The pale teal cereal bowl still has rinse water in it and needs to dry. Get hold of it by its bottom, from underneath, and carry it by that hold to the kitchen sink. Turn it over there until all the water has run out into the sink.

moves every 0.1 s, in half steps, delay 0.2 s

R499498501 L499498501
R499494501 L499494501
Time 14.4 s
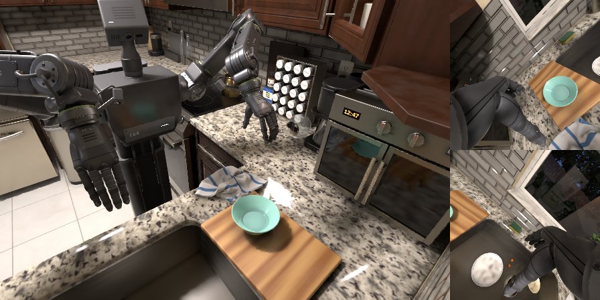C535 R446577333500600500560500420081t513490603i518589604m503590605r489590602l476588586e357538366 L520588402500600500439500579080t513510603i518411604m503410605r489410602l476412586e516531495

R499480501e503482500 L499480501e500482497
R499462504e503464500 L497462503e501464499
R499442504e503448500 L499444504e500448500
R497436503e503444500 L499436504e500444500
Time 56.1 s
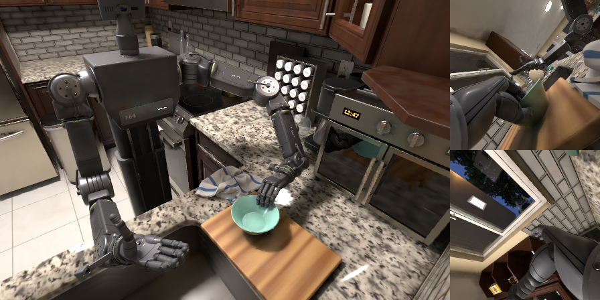C535 R464588314520402495588520456081t512469589i518610590m503611591r490611588l474605571e394634390 L527643384459570441553571546004t515468604i518450606m504454605r490453603l478449591e535583472

Lt499509500i499493499r500492499l499493501
Li500497500r500495500
hold
Li500501500
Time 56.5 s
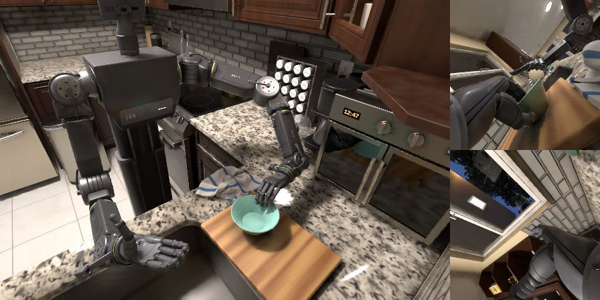C535 R464588314520402495588520456081t512469589i518610590m503611591r490611588l474605571e394634390 L527643384459569441553571546024t513479604i518441605m504443605r490444602l477440592e535583472

L497496503t499505501i500496500m500495500r500495500l499495500
L501490507t499510501i500490500m500489500r500489500l500491500
L506480514t500515500i500485500m500485500r500485500l500485499
L514464525t500517500i500483500m500483500r500483500l500486498
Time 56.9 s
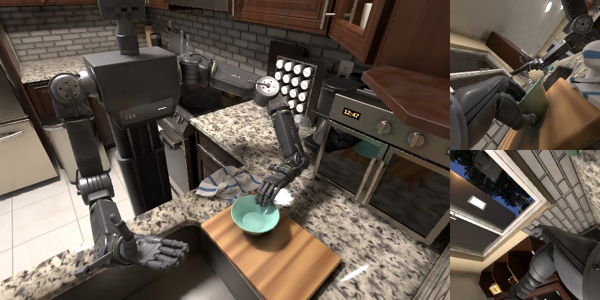C535 R464588314520402495588520456081t512469589i518610590m503611591r490611588l474605571e394634390 L527643384459569441553571546028t513481604i518440605m504440605r490440602l477438592e535583472

L519448532t500514500i500486500m500486500r500486500l500489498
L523430539t500509500
L523420539l500497499
L520412540l500498499
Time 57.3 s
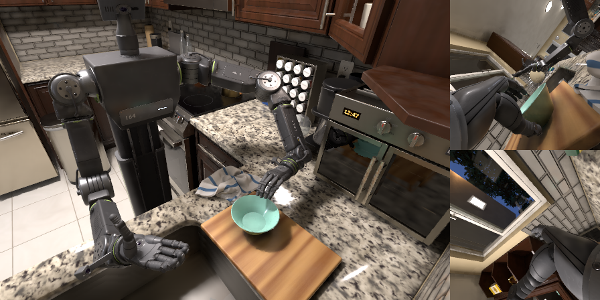C535 R464588314520402495588520456081t512469589i518610590m503611591r490611588l474605571e394634390 L530637388460570441554571546066t512500605i518421606m504421605r490421602l477421590e536580476

L519410535
L516408530
L513416524
L507434516
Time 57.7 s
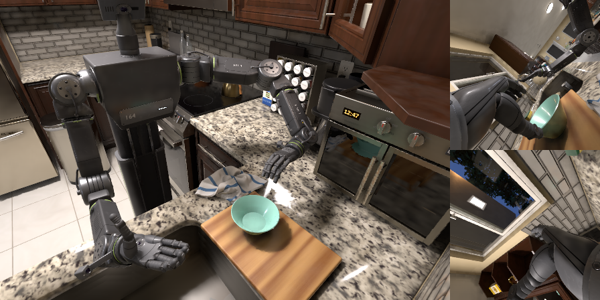C535 R464588314521402495588520456081t512469589i518610590m503611591r490611588l474605571e394634390 L534622395460570441554570547070t513502605i518419605m504419605r490419602l477419589e538571486

L503456511
L500476506
hold
hold
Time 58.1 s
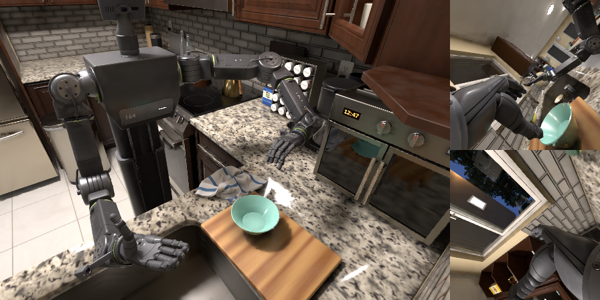C535 R464588314520402495588520456081t512469589i518610590m503611591r490611588l474605571e394634390 L536612397460570441554571546070t513502605i518419605m504419605r490419602l477418589e538566491

hold
hold
hold
hold
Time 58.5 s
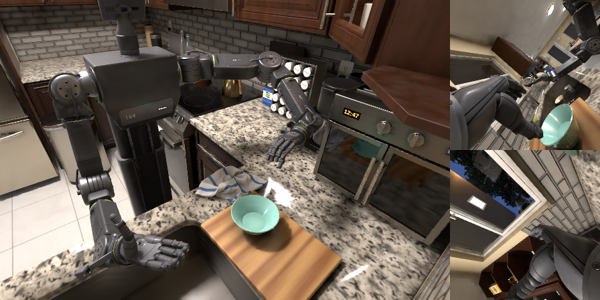C535 R464588314521402495588520456081t512469589i518610590m503611591r490611588l474605571e394634390 L536611397459570441553571546070t513502605i518419605m504419605r490419602l477418589e538566492

hold
hold
hold
hold
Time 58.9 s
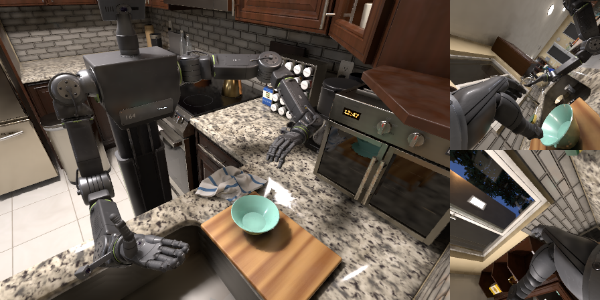C535 R464588314521402495588521456081t512469589i518610590m503611591r490611588l474605571e394634390 L536611397459569441553571546070t513502605i518419605m504419605r490419602l477418589e538566492

hold
hold
hold
hold
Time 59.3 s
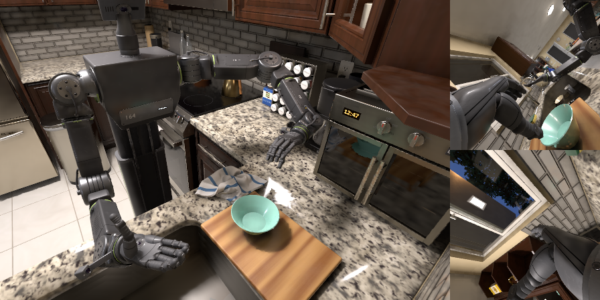C535 R464588314521402495588520456081t512469589i518610590m503611591r490611588l474605571e394634390 L536611397459569441553571546070t513502605i518419605m504419605r490419602l477418589e538566492

hold
hold
hold
hold
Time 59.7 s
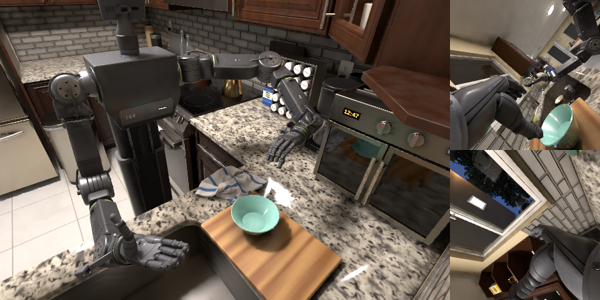C535 R464588314521402495588521456081t512469589i518610590m503611591r490611588l474605571e394634390 L536611397459569441553571546070t513502605i518419605m504419605r490419602l477418589e538566492

done
